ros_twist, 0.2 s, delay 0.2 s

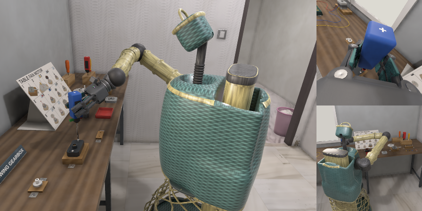R 478 303 1008, 34 82 -46, 93 -38 1, 41. Base. Camera -164 948 1397, 36 -85 -38, -91 -41 6

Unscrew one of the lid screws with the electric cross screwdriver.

twist: {linear: {x: -0.068, y: 0.123, z: 0.024}, angular: {x: 0.00, y: 0.00, z: 0.00}}
gripper: {position: 0.032}
cmd_vel: {linear: {x: 0.000, y: 0.000}, angular: {z: 0.00}}
